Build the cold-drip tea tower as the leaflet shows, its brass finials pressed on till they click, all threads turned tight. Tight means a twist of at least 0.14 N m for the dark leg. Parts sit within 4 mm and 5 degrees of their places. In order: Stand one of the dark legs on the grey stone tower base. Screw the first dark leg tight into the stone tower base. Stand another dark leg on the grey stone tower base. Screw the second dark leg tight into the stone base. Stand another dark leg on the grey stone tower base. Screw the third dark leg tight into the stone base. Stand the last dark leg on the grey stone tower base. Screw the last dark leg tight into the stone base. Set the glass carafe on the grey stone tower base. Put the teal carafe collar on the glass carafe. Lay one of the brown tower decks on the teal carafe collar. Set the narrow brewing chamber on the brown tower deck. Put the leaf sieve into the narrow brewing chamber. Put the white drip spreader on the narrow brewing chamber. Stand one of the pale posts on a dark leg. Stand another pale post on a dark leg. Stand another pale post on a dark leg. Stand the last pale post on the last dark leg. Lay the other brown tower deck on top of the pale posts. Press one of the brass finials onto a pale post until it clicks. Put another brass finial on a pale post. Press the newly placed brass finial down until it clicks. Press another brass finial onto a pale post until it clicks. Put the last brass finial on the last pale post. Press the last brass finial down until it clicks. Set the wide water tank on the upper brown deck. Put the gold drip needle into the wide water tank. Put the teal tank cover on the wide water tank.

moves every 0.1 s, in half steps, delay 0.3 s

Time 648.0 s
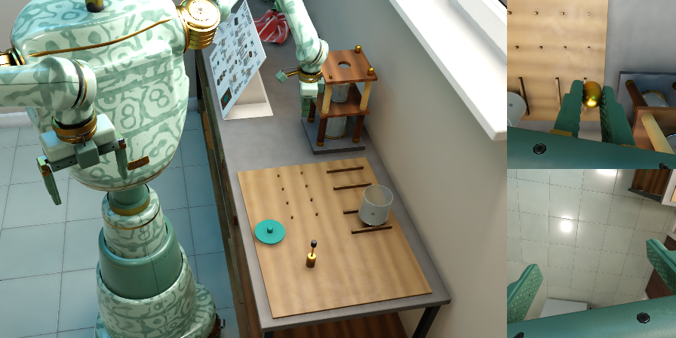C545 R434677417500600499584501554110e363634427 L547759583500600500495500600019e507660624

L540442559500462500500e481480504
L540446561500462500500e488484501
L540460559500462500500
L540476559500464500500
L539498555500466500500
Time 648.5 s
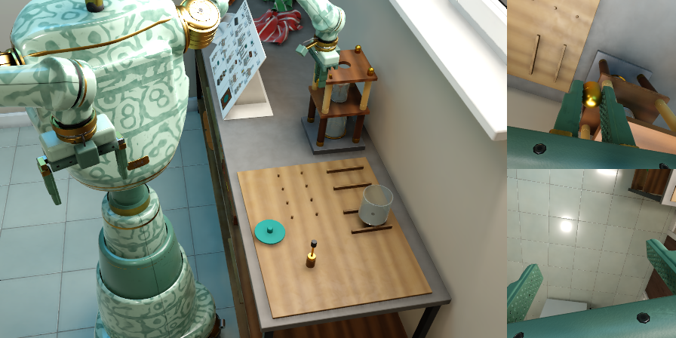C545 R434677417500600499584501554110e363633427 L558743598500600499462500592019e501654626

L533514548502470500500
L524520533502478500500
L513518522502486500500
L507512511
hold
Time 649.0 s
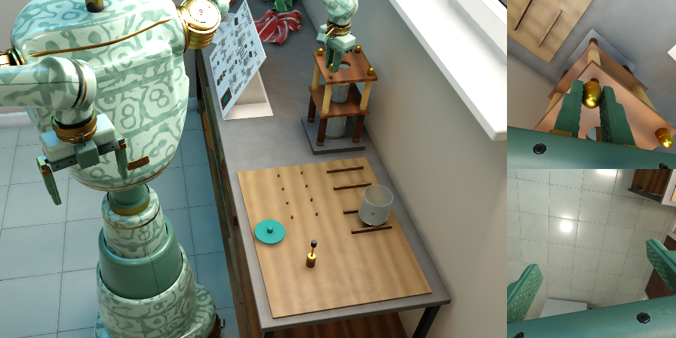C545 R434677417500600499584501554110e363634427 L567743611499600500437500578019e504655624

hold
hold
L498500498
hold
L495502497
L493504495
